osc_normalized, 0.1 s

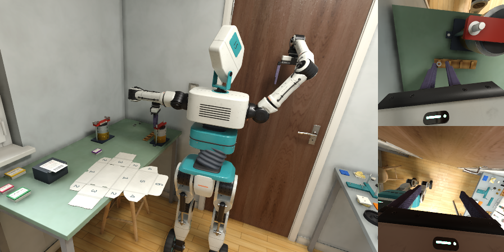R 330 -386 1357, 0 0 -100, 0 -100 0, 128. L 370 523 874, -1 0 -100, -99 -14 1, 29. Base. Camera -1157 -126 1566, 90 21 -38, 26 -96 9

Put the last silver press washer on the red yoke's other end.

[0.000, 0.000, 0.000, 0.000, 0.000, 0.000, -1.00, 0.012, 0.016, -0.057, 0.002, 0.011, -0.119, 0.55, 0.000, 0.000, 0.000]
